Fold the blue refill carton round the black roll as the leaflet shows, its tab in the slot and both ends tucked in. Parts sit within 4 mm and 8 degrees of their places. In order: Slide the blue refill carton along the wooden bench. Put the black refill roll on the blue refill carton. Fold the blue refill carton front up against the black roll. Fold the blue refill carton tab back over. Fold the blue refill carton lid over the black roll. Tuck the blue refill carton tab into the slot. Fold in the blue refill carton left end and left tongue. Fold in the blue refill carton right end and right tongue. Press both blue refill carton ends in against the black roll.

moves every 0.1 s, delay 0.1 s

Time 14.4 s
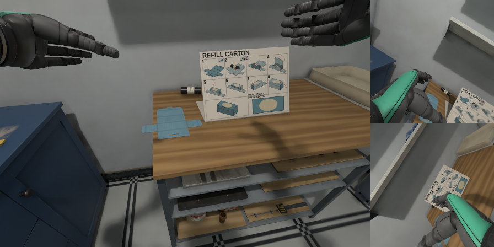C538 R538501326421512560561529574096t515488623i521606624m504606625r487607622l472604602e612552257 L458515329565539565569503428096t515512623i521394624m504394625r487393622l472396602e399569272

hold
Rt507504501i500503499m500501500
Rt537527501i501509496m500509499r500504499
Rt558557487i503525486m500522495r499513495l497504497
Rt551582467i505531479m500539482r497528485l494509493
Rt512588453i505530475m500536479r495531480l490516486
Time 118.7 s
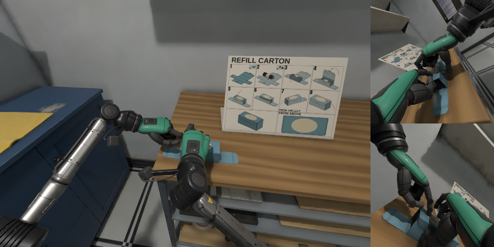C538 R502593341508577564509436576035t517512610i515581611m506544574r490540566l478539560e563602247 L486598343537593505408537487000t533422595i529391622m506459564r490462559l478463555e414587269

R500495501t499505499 L501504500
R500495501 Li500511503
R500495501t499505498e501498504 L501505500
Re502498504 Li501509503
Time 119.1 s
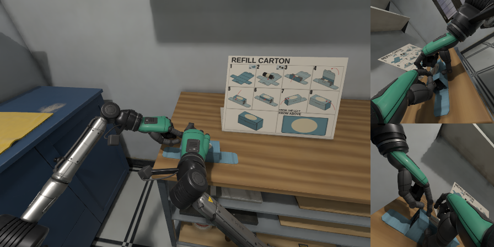C538 R502592341508577564509436576035t516512611i515581611m506544574r490540566l478539560e563601247 L486597344536593505408537487000t533422595i528392622m506459564r490462559l478463555e415587269

hold
R500498501 Li501509503
hold
Li501509502
R500497501 Li502508502
R501495501t501504499 L501505498
hold
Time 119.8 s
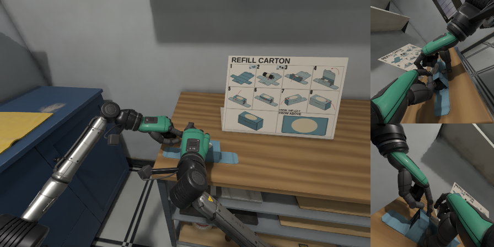C538 R502591341508577564509436576034t516513610i515581611m506544574r490540566l478539560e563601248 L486597344536593505408536487000t533422595i528391622m506459564r490462559l478463555e415587269

R500495501 L500505499
L500505499i502507503
hold
hold
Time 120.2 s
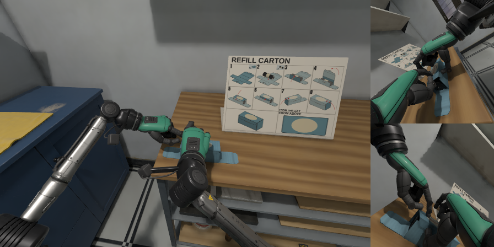C538 R502591341508577564509436576034t516513610i515581611m506544574r490540566l478539560e563601248 L486597344536593505408536487000t533422595i528391622m506459564r490462559l478463555e414587269

Li502507502
R500498500 L502505499
R500499497 L503502499i502506502
R500499494 L504499500i502507502
R499497490 L504497500
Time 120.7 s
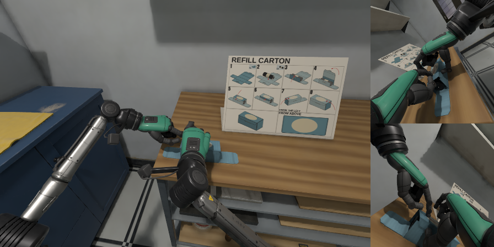C538 R502591340508577564509436576034t516513610i515581611m506544574r490540566l478539560e563601247 L486597344536593505408536487000t533422595i529392622m506459564r490462559l478463555e415586270

R498494486500499500500t500501504i500503504 L503497501
R499489485500496500500t499496512i500508512 L500499502i501503500
R500485485500492500500t501490515i500508513 L497501504i500501500
R504484487500491500500t500490510 L497501503
